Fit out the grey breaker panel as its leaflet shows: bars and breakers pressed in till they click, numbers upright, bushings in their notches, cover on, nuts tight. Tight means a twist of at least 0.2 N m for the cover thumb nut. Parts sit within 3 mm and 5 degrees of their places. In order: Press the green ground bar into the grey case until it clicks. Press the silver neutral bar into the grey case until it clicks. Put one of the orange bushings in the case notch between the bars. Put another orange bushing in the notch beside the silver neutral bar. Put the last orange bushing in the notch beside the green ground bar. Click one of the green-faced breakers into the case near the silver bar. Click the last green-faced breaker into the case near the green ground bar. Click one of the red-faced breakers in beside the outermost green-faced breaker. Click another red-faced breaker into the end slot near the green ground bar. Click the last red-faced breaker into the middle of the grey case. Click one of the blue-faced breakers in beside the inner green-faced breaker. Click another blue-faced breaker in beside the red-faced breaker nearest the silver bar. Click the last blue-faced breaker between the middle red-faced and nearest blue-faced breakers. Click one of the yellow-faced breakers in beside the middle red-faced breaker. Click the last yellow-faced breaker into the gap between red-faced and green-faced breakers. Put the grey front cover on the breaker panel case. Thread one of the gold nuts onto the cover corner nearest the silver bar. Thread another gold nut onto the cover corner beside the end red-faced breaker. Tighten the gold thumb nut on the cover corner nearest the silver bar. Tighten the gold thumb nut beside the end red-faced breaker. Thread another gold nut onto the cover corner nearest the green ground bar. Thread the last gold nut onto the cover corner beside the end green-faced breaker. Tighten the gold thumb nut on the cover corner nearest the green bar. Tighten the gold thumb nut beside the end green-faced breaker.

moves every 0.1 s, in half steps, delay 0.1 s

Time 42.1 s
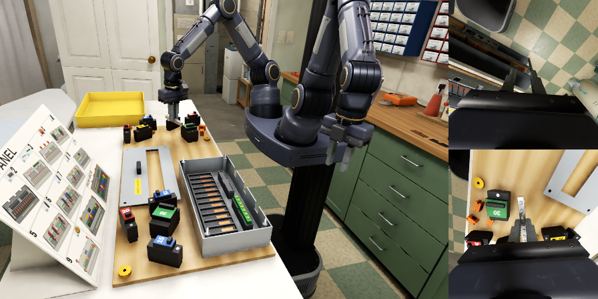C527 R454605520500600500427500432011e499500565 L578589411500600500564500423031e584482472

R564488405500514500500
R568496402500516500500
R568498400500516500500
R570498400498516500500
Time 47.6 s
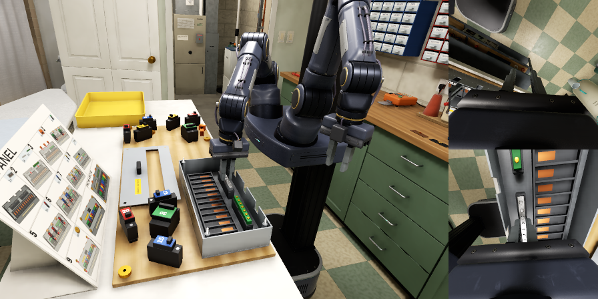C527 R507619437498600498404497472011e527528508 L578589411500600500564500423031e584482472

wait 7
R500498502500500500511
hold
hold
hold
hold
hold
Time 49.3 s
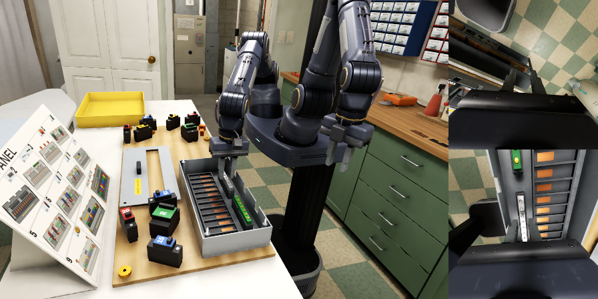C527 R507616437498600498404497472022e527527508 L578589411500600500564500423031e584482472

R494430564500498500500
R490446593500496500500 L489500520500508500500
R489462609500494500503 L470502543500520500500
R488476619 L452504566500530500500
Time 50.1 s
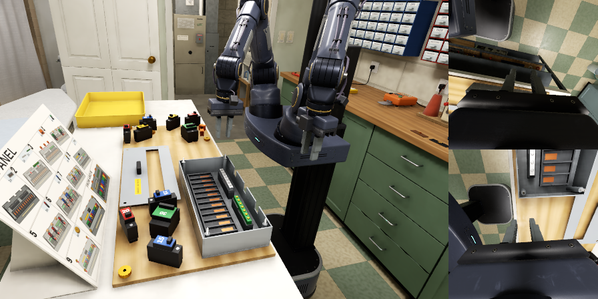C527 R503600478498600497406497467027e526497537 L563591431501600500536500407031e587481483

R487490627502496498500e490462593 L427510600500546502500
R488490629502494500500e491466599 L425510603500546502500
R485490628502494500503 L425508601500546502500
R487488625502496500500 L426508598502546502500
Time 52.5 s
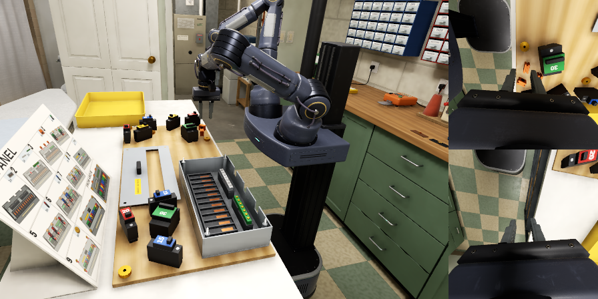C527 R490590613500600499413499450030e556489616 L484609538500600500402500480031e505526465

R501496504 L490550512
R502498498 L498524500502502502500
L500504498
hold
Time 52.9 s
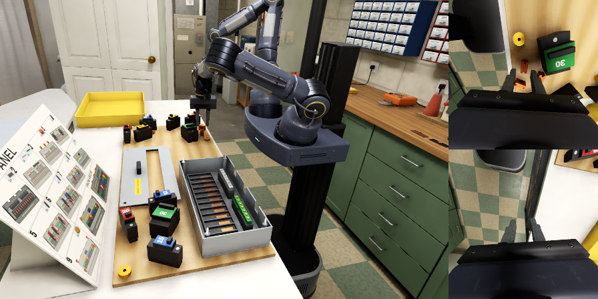C527 R490590615500600499413500450030e556489616 L482618541500600500401500485031e500533470

hold
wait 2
L504500497
R503498495 L503500495
R503498493
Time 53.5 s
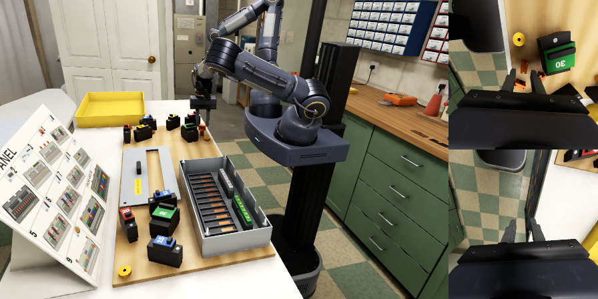C527 R490590615500600499413500450030e556489616 L482618541500600500401500484031e500533470

hold
hold
hold
L500508502500504500500
L499518506500508500500
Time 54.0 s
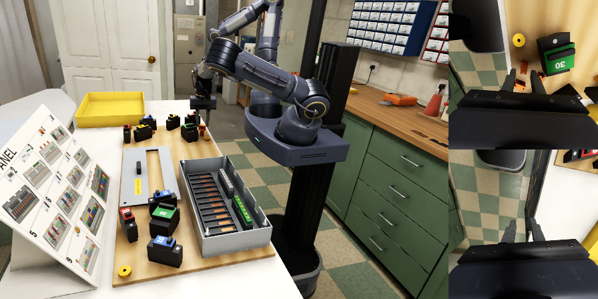C527 R490590615500600499413500450030e556489616 L482619541500600500401500485031e501533469

L501522506
L502522502500502500500e492520503
L504526499
L502528498
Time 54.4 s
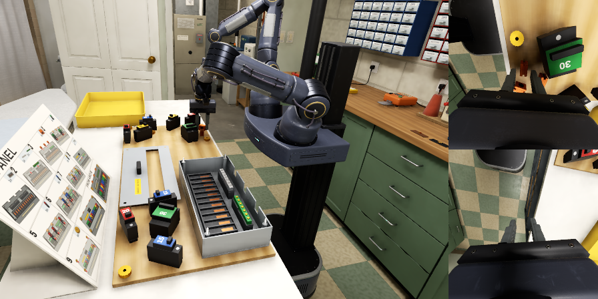C527 R490590615500600499413500450030e556489616 L481624542500600500401500488031e499536471

L502518500
hold
hold
L502500498500500500469
hold
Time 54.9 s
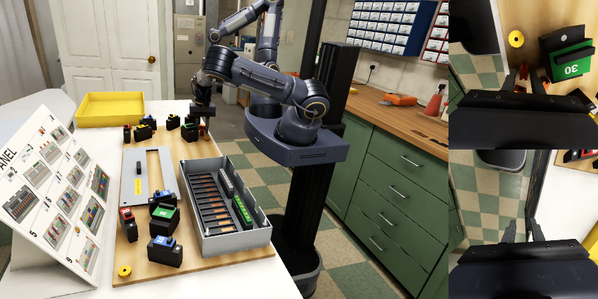C527 R490590615500600499413500450030e556489616 L481627542500600500401500488031e498538472

hold
hold
L504498499
hold
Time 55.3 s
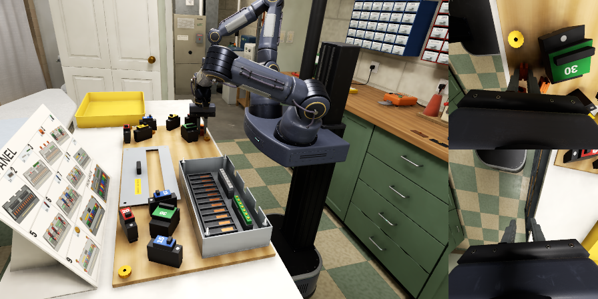C527 R490590615500600499413500450030e556489616 L481627542500600500401500488015e498538472

hold
hold
L502466498
L503434493
L509414480e522456472
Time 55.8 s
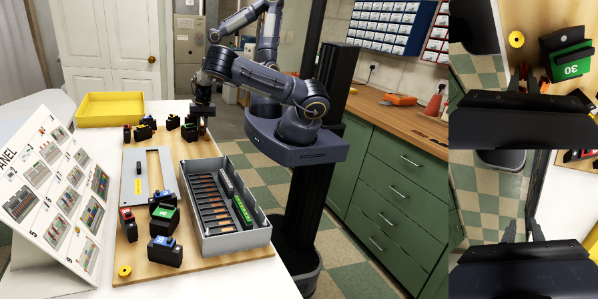C527 R489590615500600499413500450030e556489616 L481625542500600500401500488015e499537471

L515416467e526458462
L520422446500498500500e536454444
L527434427500496500500e546454432
L533454412500496500500e553462421
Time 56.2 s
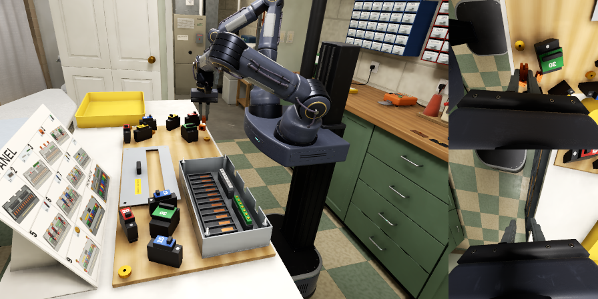C527 R490590615500600499413500450030e556489616 L484608535500600500401500487015e505527463

L537470397500496500500e561468414
L540486391500496498500e569474412
L541494386500496498500e578478413
L541498388500496500500e583480420
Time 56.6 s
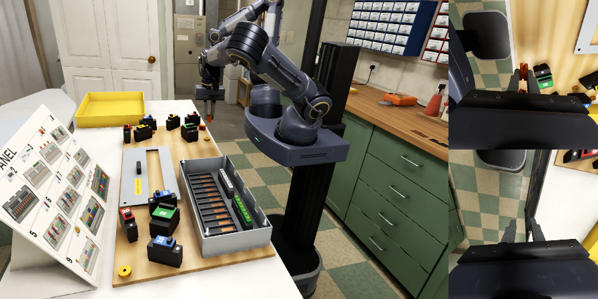C527 R490590614500600499413500450030e556489616 L490601515500600500401500484015e518520444

L541500386500494500500e592480425
L541500386e601480434
L541500388498496498500e605482445
L541500388498496500500e608482455
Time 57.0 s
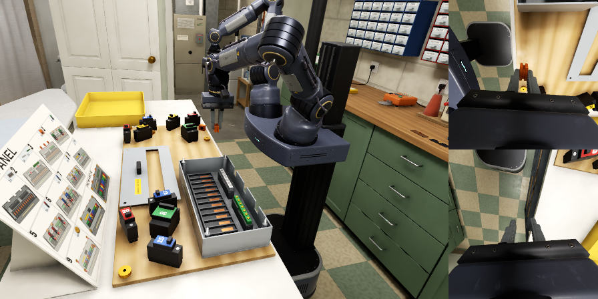C527 R490590614500600499413500450030e556489616 L498601491500600501402500481015e537515428

L539500389500494500500e612480466
L539498389500494500500e610480479
L541500388e608484489
L541500388498496500500e601484499
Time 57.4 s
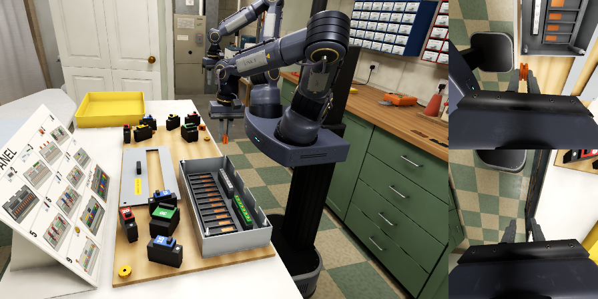C527 R490590614500600499413500450030e556489616 L506601467500600501403500478015e561511420

L541500388498494500500e594488506
L541500388
L539504389500496498500
L538512395500496500500
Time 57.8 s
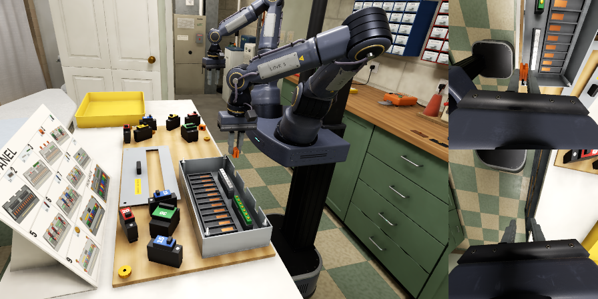C527 R490590614500600499413500450030e556489616 L514601444499600500403500475015e581509420

L534520406498496500500
L526532431498496500500e524524484
L518540457
L507530481
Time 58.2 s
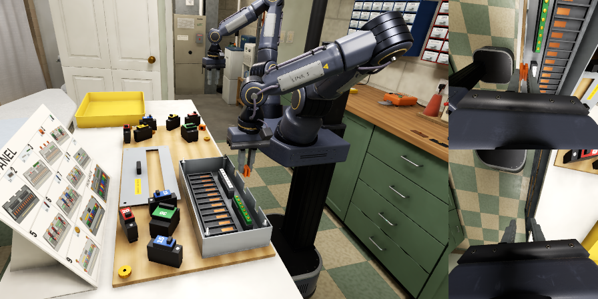C527 R490590614500600499413500450030e556489616 L520605424500600500404500472015e590511419

L503514493
L500504502
hold
L500500502
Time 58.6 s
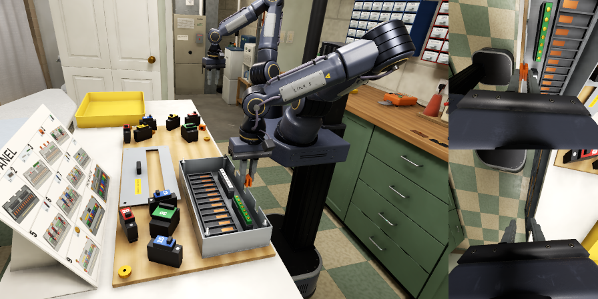C527 R490590614500600500413500450030e556489616 L521610421500600500404500472015e590514417

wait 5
L500498502
hold
hold
L502500502
hold
hold
hold
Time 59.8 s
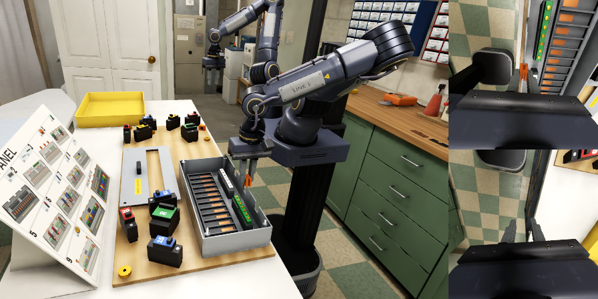C527 R490590614500600500413500450030e556489616 L521610421500600500404500472015e590514417

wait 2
L501502504
L499508508
L499512506
L500514502
L500510502
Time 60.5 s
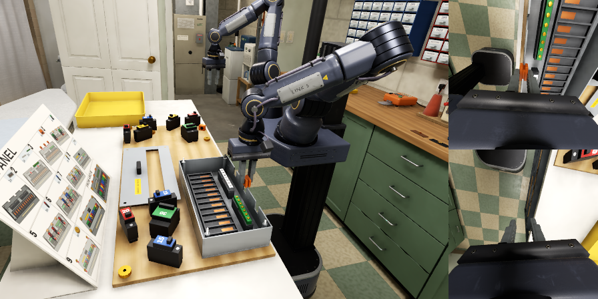C527 R490590614500600500413500450030e556489616 L521612422500600500404500472015e589515416

L500510502500500500500
hold
hold
L500506502
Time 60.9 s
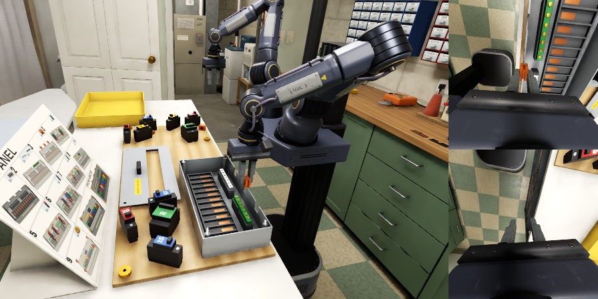C527 R490590614500600499413500450030e556489616 L521612422500600498404500472015e588514416

L501502504
L499502506
hold
L501506504
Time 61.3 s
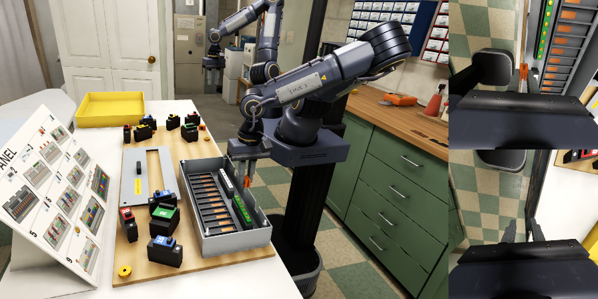C527 R490590614500600500413500450030e556489616 L521612423500600499404500472015e588514416

L502508498
hold
L502500500
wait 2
R498506474500488500500 L502510500
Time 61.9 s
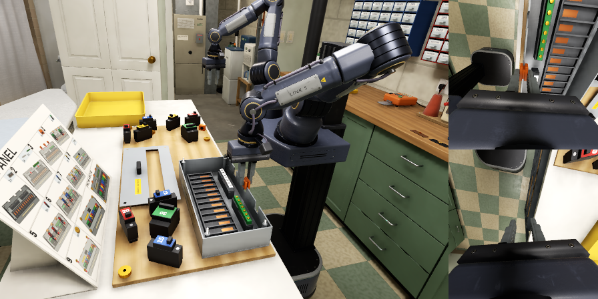C527 R490590614500600500413500450030e556489616 L521613423500600500404500472015e588515415

R493512444500476500500 L502520500
R491516418500468500500 L502526500
R490520406500462500500 L502522500500500500510
R488522397500456500500 L502514500
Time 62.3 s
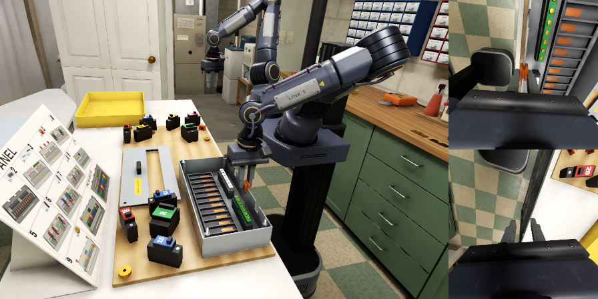C527 R488592604500600500421500438030e551488614 L521617423500600500404500472015e587517414

R487524393500456500500
R487526391500456500500
R487528391498454502500
R488534395498456502500
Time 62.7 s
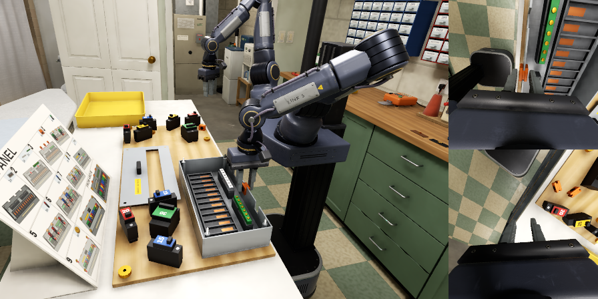C527 R485597582501600501445501417030e538485603 L521618423500600500404500472025e586518413

R489542401498458500500
R490552412498464500500
R492560432498472500500 L500494502
R496566458498482500500 L502466502e512486512
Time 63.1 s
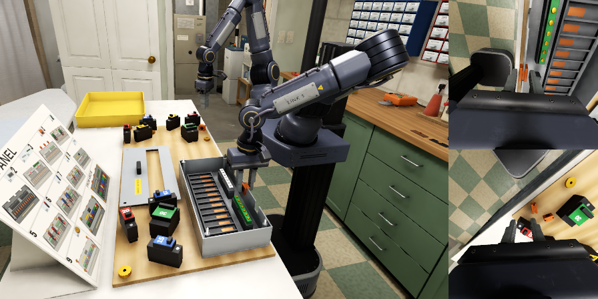C527 R482606561500600501472501404030e523486586 L521619423500600500404500472025e586518413

R497562478498490500500 L506438501500496500500e523466529
R499538494 L528428498500476500500e534444551
R500516500 L552432494500454500503e544428574
L569446489500440500500
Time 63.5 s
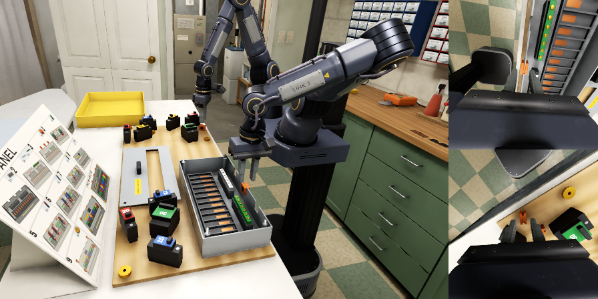C527 R481618554500600500481500402030e512490575 L523608422500600500406500465025e591511419

L577460488500434500505e518414615
L563474490500442500500e487420613
L542484496500460500500e470444584
L532490495502472500500e482468553
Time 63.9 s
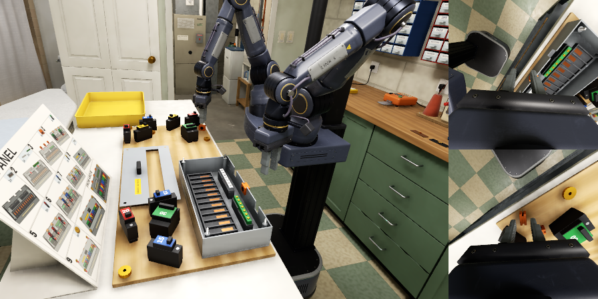C527 R481619554500600500481500402030e511491575 L537599419500600499430500428030e596494442

L534492497502474500500e524500512
L534492497502474500500e589546462
L536490494500472500503e622580439
L543488491500464500500e630608435
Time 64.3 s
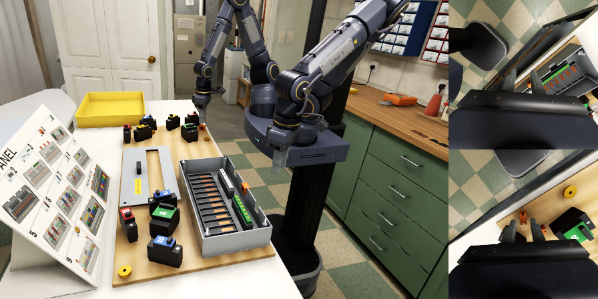C527 R481619554500600500481500402030e511491575 L543598418500600501446501416030e602494445

L551486492498454498500e629630444
L559486491498448498500e616644454
L567484488500440498500e604658468
L577480486500430500500e588672480
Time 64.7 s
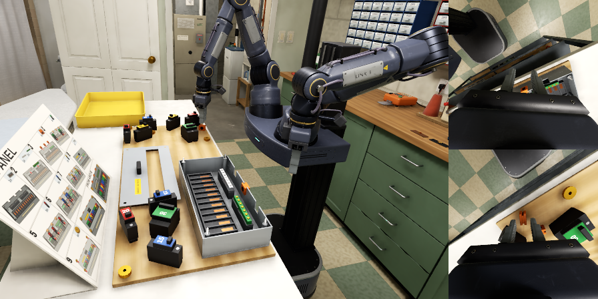C527 R481619554500600500481500402030e511491575 L553595416500600500474500403033e628520433

L583480487500426500500e564664494
L585480487502424498500e547646503
L573484489502436498500e521606505
L553488492502450498500e511572504
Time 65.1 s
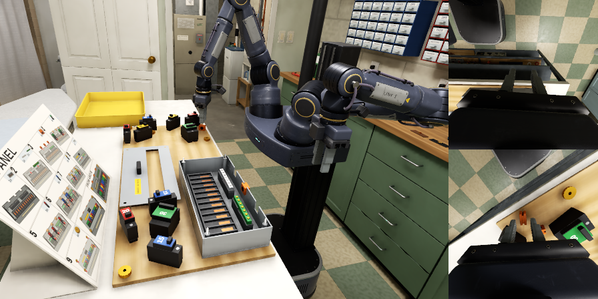C527 R481618554500600500481500402030e511491575 L570591412499600500528500404033e644554431

L530492495500470498500e502534502
L510496498500488498500e497512496
Le497500496
hold
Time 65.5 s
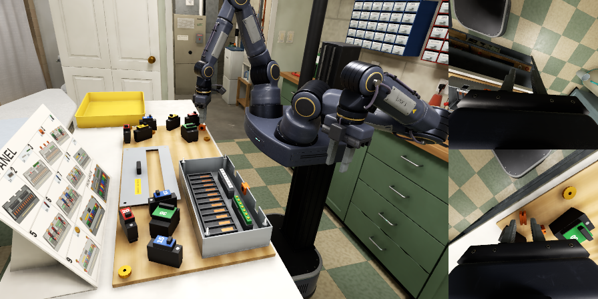C527 R481618554500600500481500402030e511490575 L578589410499600500550500414033e645564432

hold
hold
R501500504
R499500506
R499500506
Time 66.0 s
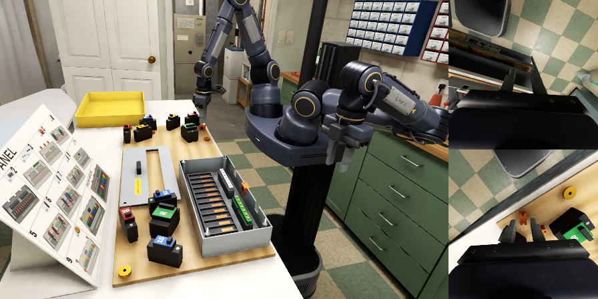C527 R481619554500600500481500402030e511490574 L578589410500600500550500414033e645564432

hold
hold
R500504502
R500518502
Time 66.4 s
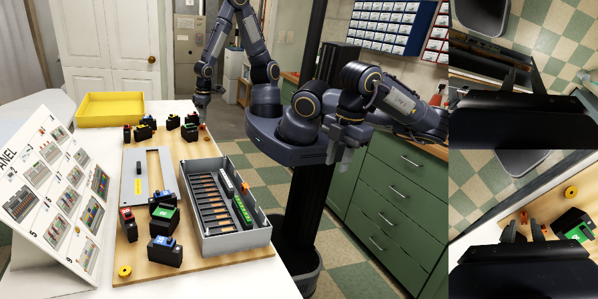C527 R481619555500600500481500402030e511490575 L578589410500600500550500414033e645564432

R501532504
R501538504
R500536502500502500500
R502522502
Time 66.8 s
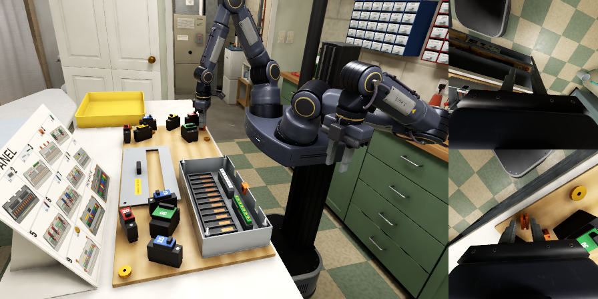C527 R481625555500600500481500402030e506493572 L578589410500600500550500414033e645564432

hold
R500500502 L501498504
R500500502500500500470
hold
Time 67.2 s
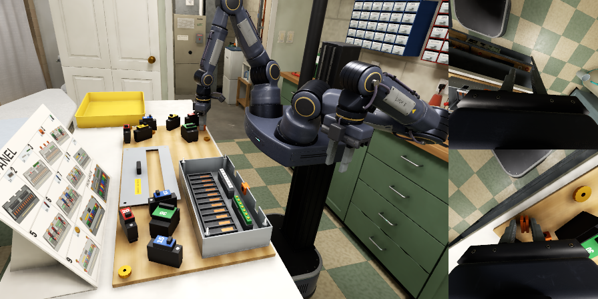C527 R481627555500600500480500402030e503495570 L578589411500600500550500414033e645564432

hold
hold
hold
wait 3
R500466500500498500500
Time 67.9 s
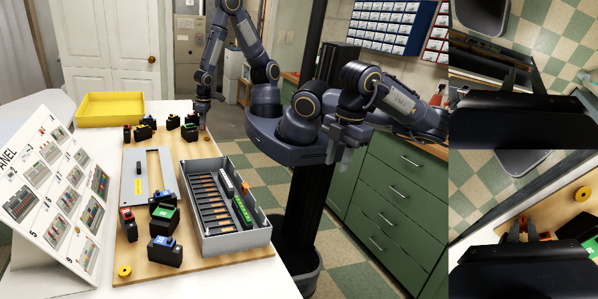C527 R481627555500600500480500402015e503495570 L577589411500600500550500414033e645564432

R501434496500496500500
R508416485500490500500
R512414470500482500500
R518422447500472500500
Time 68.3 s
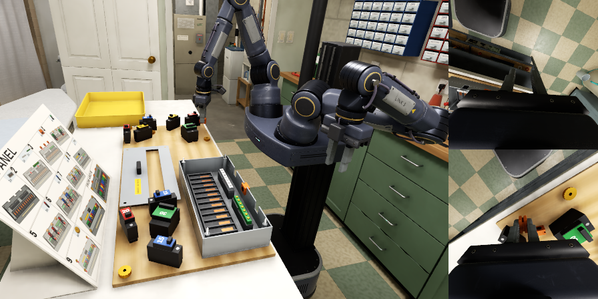C527 R481616553500600500483500401015e513489575 L577589411500600500550500414033e645564432

R525436425500460500500
R530458408500452500500
R532472396500444500500
R536488391500440498500
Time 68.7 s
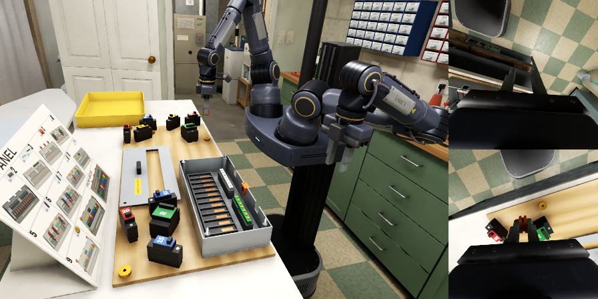C527 R486603539499600500510500401015e521486577 L578589411500600500550500414033e645564432

R537496389500440498500
R537500389498440500500
R539500385498438500500
R535500389498440498500
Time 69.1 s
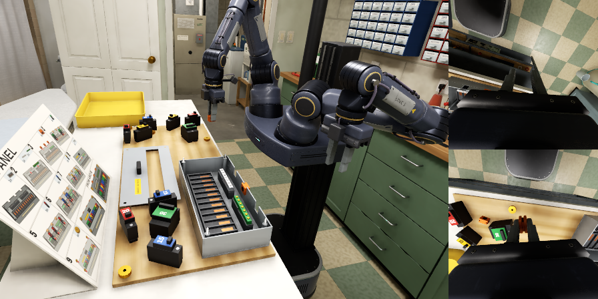C527 R493601514499600501552501415015e519488564 L577589411500600500550500414033e645564432

R535498389500440498500
R537498389500440500500
R539500387498438500500
R537500389498440500500
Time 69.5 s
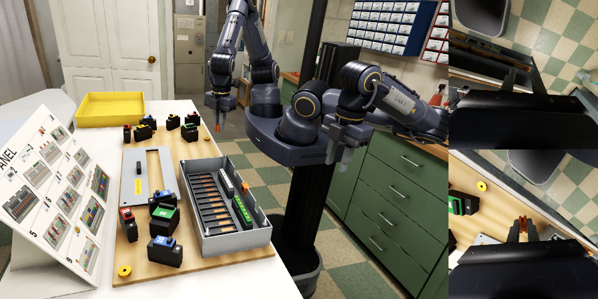C527 R501601490500600501584501446015e516494549 L577589411500600500550500414033e645564432

R537500387498440500500
R537502387498440500500
R535504389498440500500
R534510396500442500500
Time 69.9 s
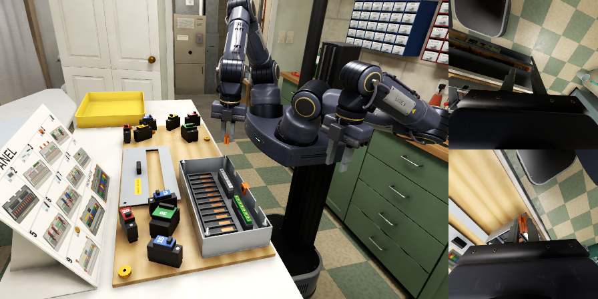C527 R508601466500600500599500487015e515504534 L578589411500600500550500414033e645564432

R532518406500448500500
R524532432498462500500
R516540457498476500500
R507530483498490500500
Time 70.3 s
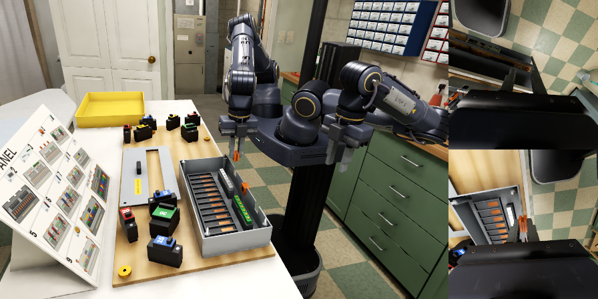C527 R514606446500600501597500524015e517518518 L578589410500600500550500414033e645563432

R501514496
R498504502
hold
hold
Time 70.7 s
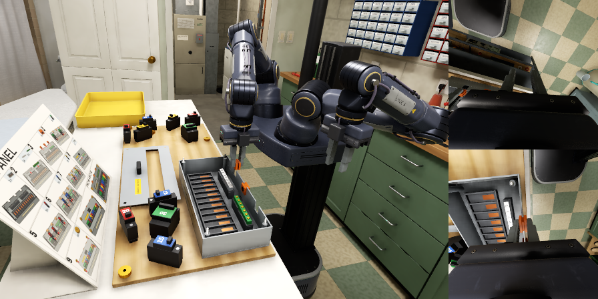C527 R515610443500600500596500529015e517521516 L577589411500600500550500414033e645563432

hold
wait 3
R500502502
R498508500
R498514500
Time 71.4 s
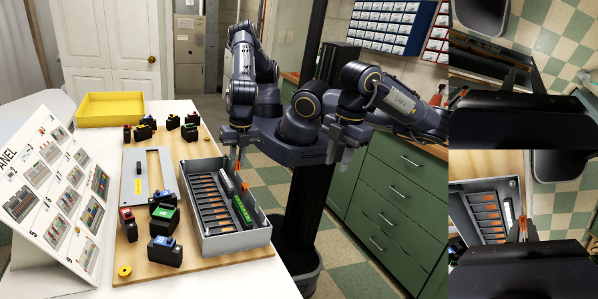C527 R515611443500600500596500528015e517521516 L578589411500600500550500414033e645563432

R498514502
R500514502
R500514502500500500500
hold
hold
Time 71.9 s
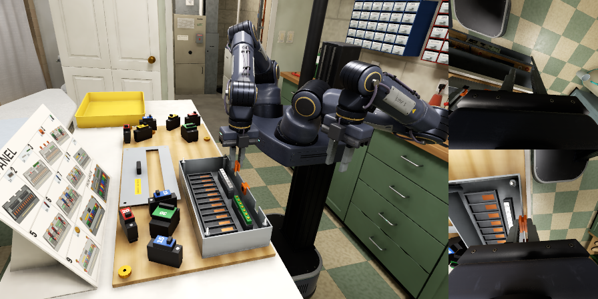C527 R515611443500600499596500528015e517522515 L578589411500600500550500414033e645564432

R499508504
R499502506
R499502508
R497502509
R499508506
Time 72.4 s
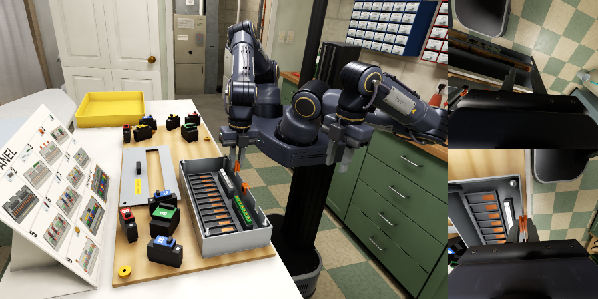C527 R515611443500600499596500529015e516521516 L578589410500600500550500414033e645564432

R500512502
R500510502
hold
hold
